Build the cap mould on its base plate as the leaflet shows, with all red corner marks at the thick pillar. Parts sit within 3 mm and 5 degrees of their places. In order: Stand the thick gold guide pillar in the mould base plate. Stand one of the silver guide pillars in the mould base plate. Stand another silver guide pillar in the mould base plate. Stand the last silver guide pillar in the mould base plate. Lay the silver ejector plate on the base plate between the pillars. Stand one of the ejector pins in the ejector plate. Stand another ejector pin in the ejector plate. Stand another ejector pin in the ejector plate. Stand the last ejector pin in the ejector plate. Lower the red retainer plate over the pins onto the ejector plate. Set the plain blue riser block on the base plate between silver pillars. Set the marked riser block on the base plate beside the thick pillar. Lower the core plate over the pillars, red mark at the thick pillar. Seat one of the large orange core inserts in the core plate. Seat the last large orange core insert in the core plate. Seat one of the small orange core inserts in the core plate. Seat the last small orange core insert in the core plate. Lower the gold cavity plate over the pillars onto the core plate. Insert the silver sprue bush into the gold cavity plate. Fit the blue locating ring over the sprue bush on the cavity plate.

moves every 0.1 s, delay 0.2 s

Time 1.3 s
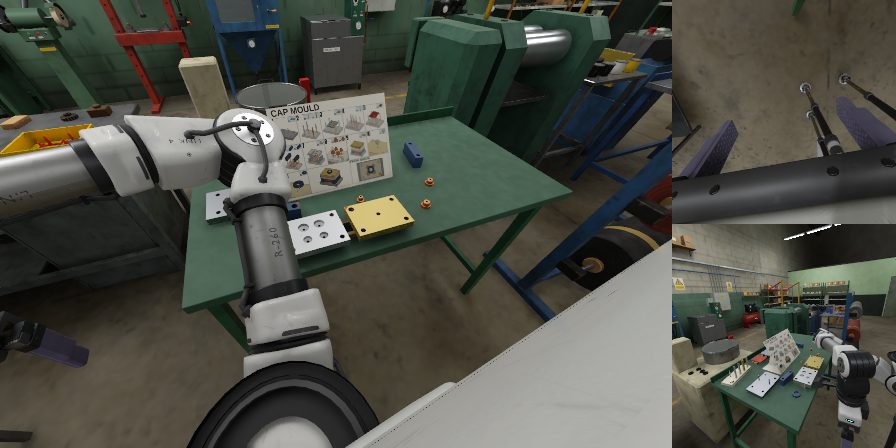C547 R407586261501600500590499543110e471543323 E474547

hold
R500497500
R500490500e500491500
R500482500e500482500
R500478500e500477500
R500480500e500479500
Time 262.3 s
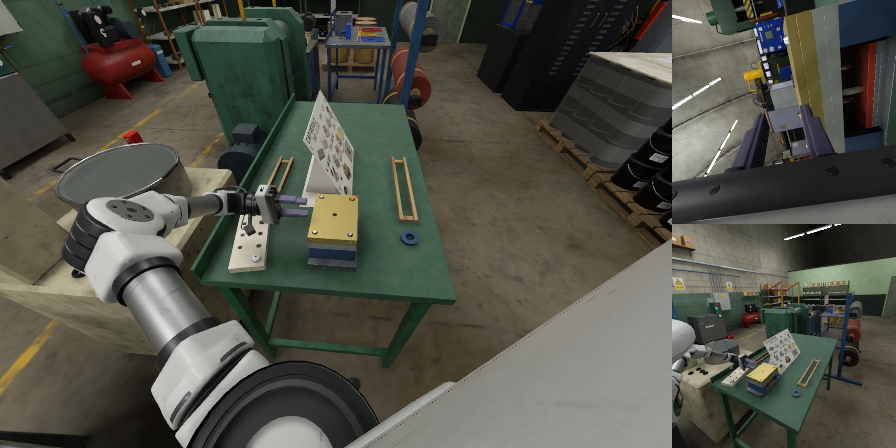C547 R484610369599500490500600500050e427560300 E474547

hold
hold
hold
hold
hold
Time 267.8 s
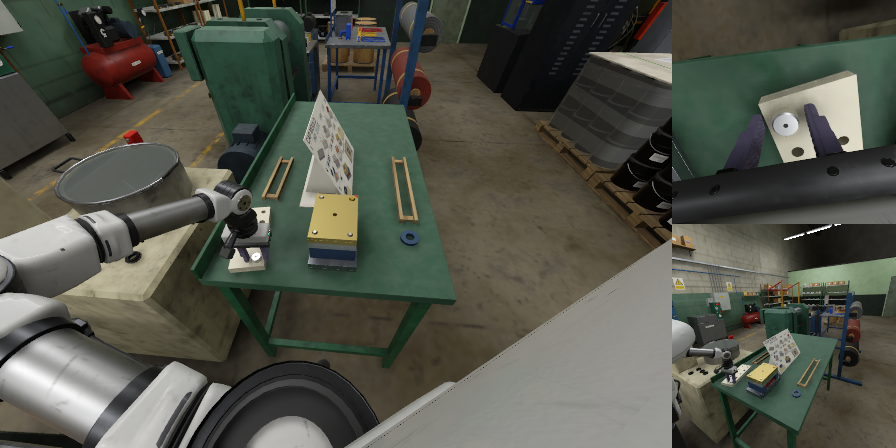C547 R447644347500600500400500499031e411553270 E474547

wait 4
R500491500
R501481500
R505471502
R511468503e502493499
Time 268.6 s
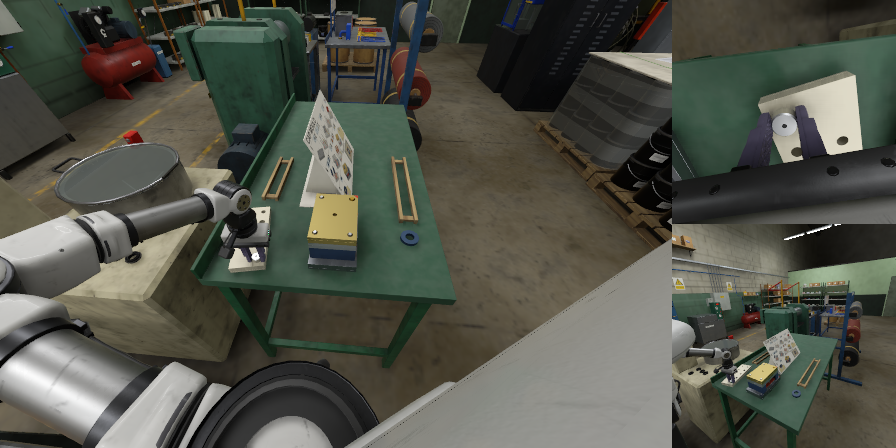C547 R447640347500600500400500499027e412551269 E474547

R522465507e502498505
R533465511
R543466514e510496524
R547468515e512501529
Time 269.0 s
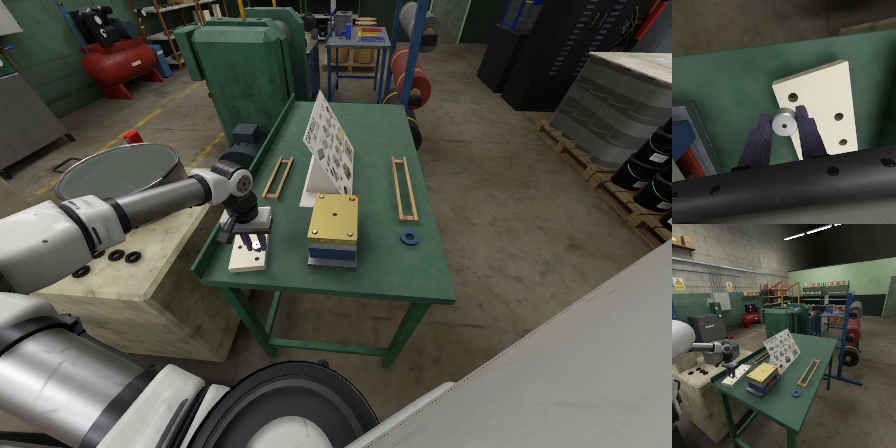C547 R453628349500600500400500499027e414548272 E474547

R548470516e515497531
R547470516e518497533
R548471516e519502535
R549474516e523500535
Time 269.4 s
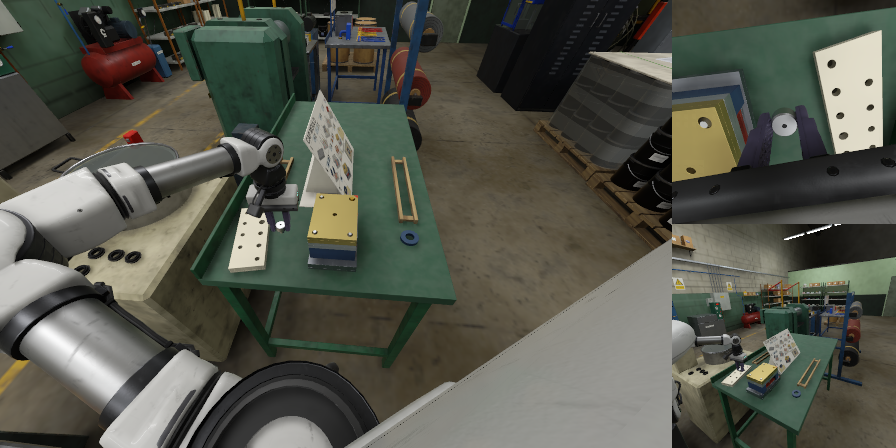C547 R475613356500600499400500499027e420547285 E474547

R548478517
R545484517
R538495516
R530507514
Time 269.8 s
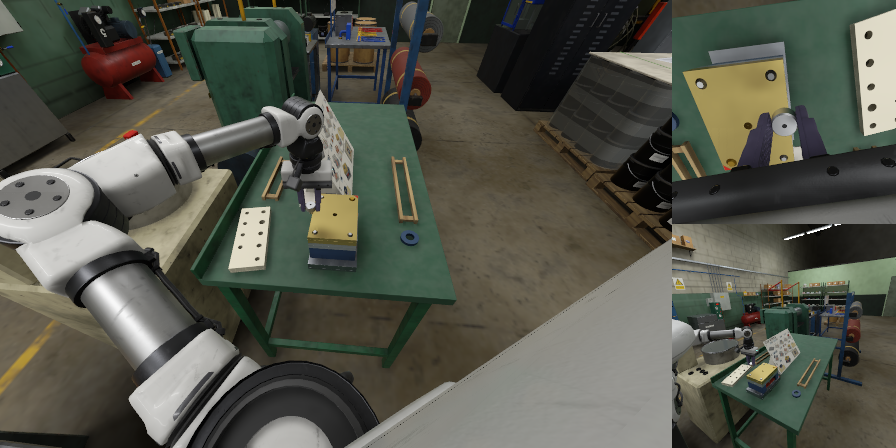C547 R492604361500600499400500499027e431545299 E474547

R520518510
R512522506
R505515503
R501505501
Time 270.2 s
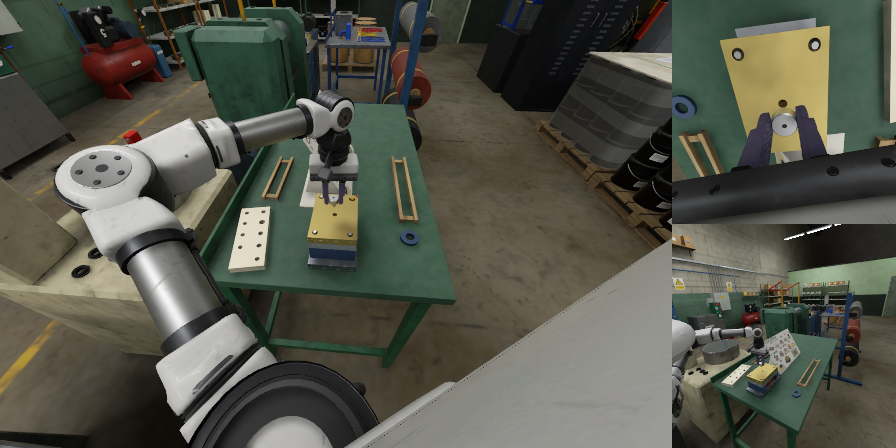C547 R503608366500600499400500499027e437548306 E474547

hold
hold
hold
hold
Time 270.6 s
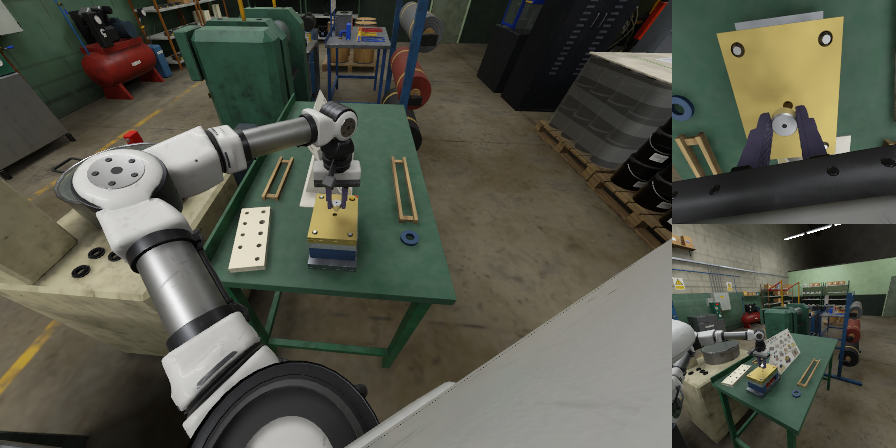C547 R504611367500600499400500499027e437548306 E474547

R498505500
R497509500
R497511499
R499510499
R500509500
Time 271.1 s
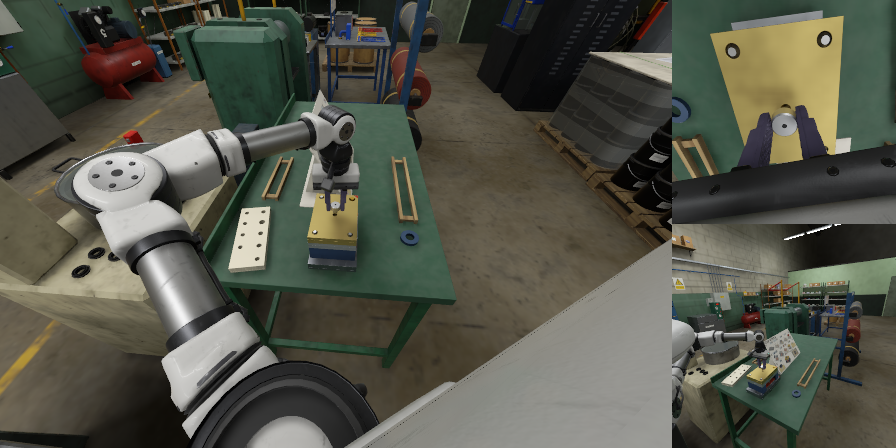C547 R503614367500600499400500499027e437550306 E474547

R500509501
R500509500
R501509500
hold
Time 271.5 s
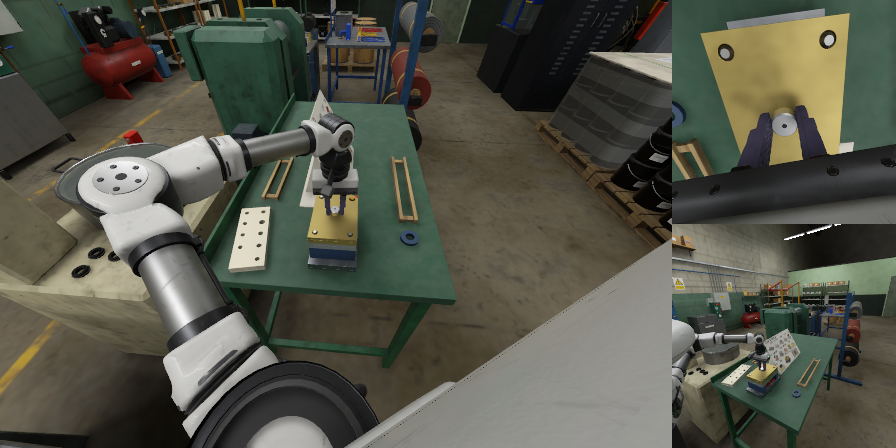C547 R503618367500600499400500499027e436552307 E474547

hold
R500502500500500500513
hold
hold
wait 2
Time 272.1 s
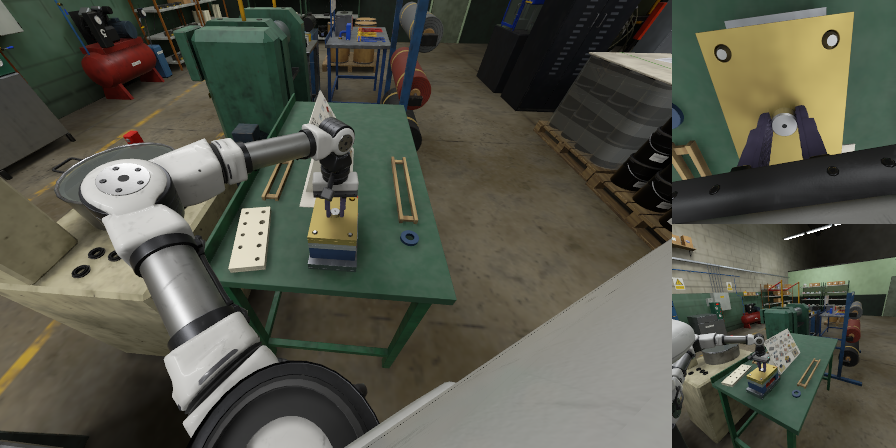C547 R503619367500600500400500499035e436552307 E474547

hold
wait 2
R502489500500500500540
R503478500500500500540
R509473498500500500540
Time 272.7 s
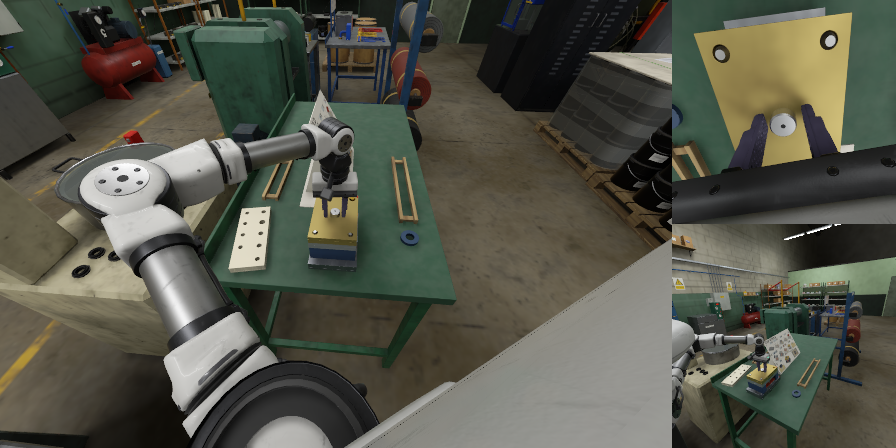C547 R503617367500600500400500499040e436551307 E474547

R517477496500500500540
R532482494500500500530
R544488492
R553493489e529497520
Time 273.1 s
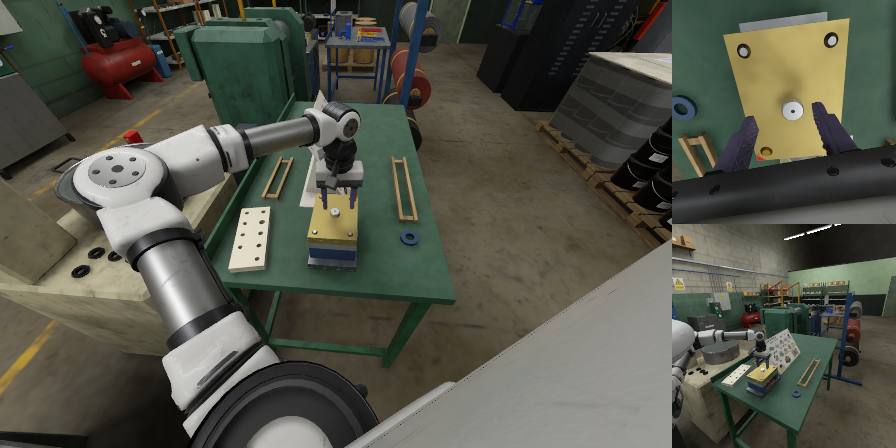C547 R508609366500600500400500499075e440546308 E474547

R556498489e530511525
R557504491e533515526
R556510494
R553518500
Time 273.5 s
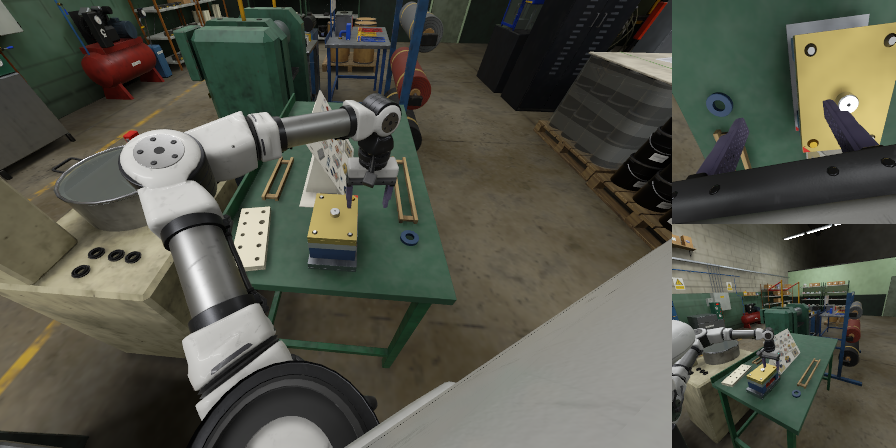C547 R533607361500600500400500499084e454549318 E474547

R549527505
R541536511
R533541515
R526546516
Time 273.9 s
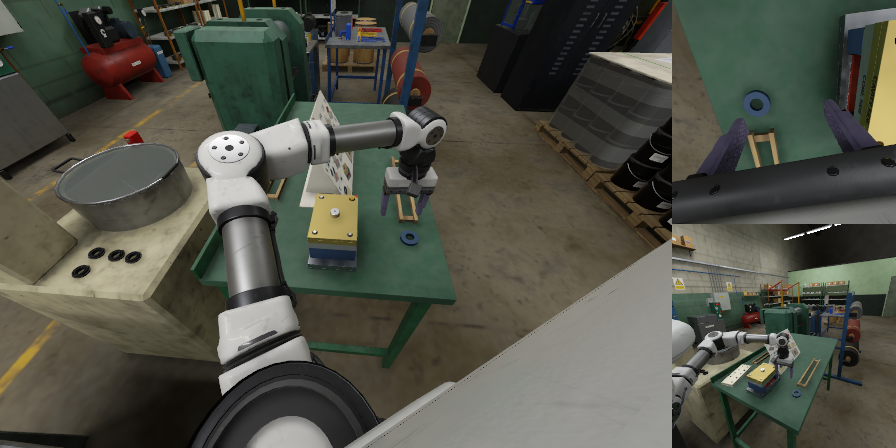C547 R553617362500600499400500499084e471554326 E474547

R522547515
R515542511501501500500
R508532507
R502518503
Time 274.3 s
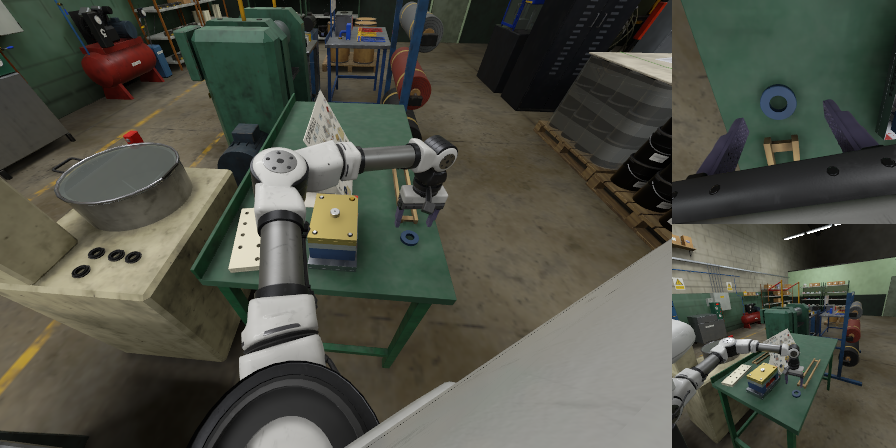C547 R563634367500600499400500499084e482564331 E474547

hold
hold
R500500501
hold
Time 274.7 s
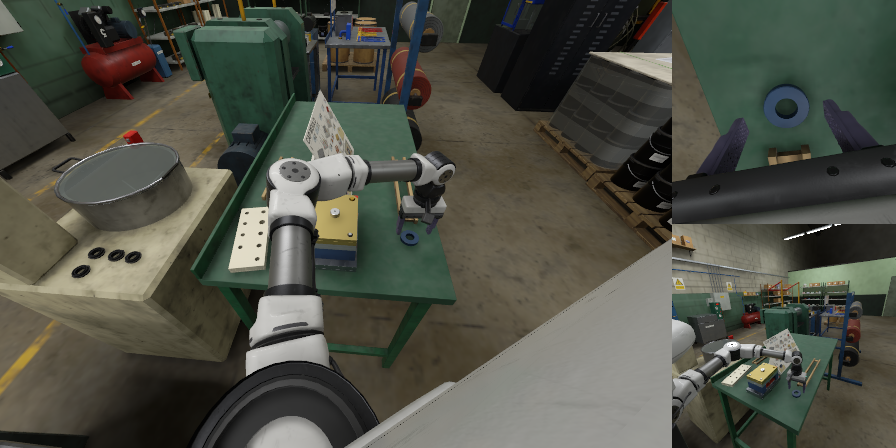C547 R564640368500600499400500499084e483567331 E474547

R500502500
R499509500
R498517501
R498521502
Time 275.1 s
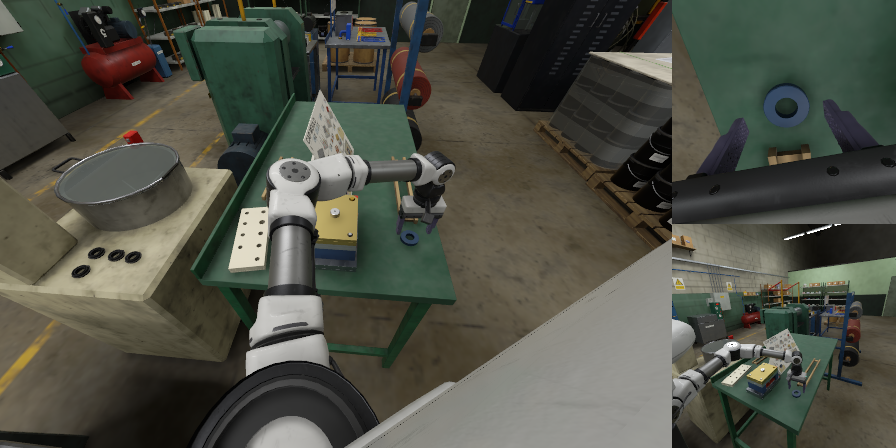C547 R564641368500600500400500499084e483568331 E474547

R499520501500500500460
R500514500500500500460
R500507500500500500460
R499502501500500500460
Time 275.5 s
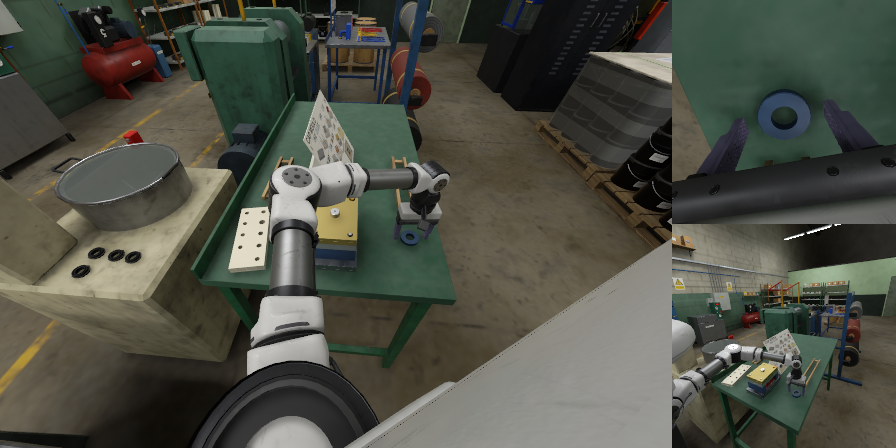C547 R564649368500600499400500499084e484572332 E474547

R498502500500500501460
R499502500500499501490
R499502500500500501490
R499502500500500500490
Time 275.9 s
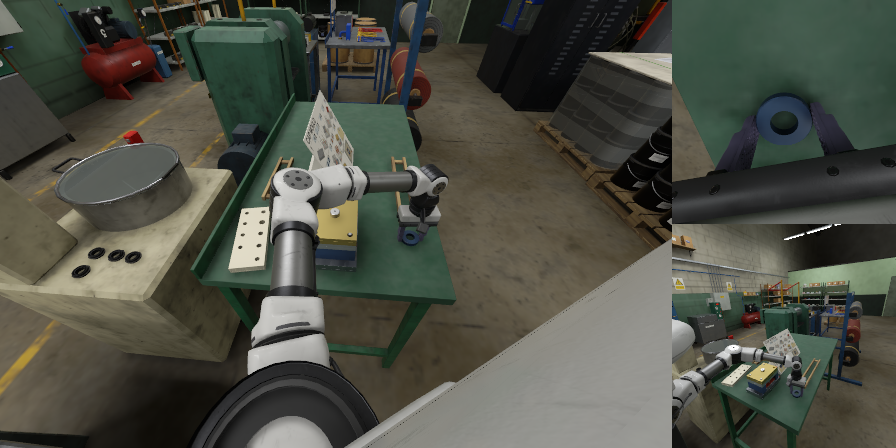C547 R564649369500600499400500499057e484572332 E474547

hold
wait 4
R499490500
R499477500
R498460500
